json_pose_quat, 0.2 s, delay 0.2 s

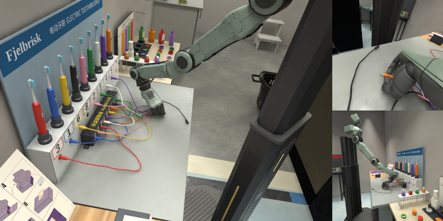R 464 47 -3, -10 -35 -93, -96 28 0, 0, tips 23 41 128, 25 67 130, 8 52 78, -13 50 71. Base. Camera -314 815 844, 55 -58 -60, -66 -75 11
{"arm": {"position": [0.464, 0.047, -0.003], "rotation": [0.150, 0.589, -0.786, 0.112], "gripper": 0.000, "thumb": [0.023, 0.041, 0.128], "index": [0.025, 0.067, 0.130], "middle": [0.008, 0.052, 0.078], "ring": [-0.013, 0.050, 0.071]}, "base": [0.000, 0.000, 0.000]}

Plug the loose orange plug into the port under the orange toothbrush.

{"arm": {"position": [0.472, 0.042, 0.020], "rotation": [0.152, 0.538, -0.822, 0.106], "thumb": [0.023, 0.045, 0.126], "index": [0.026, 0.064, 0.128], "middle": [0.008, 0.053, 0.076], "ring": [-0.013, 0.051, 0.067]}}
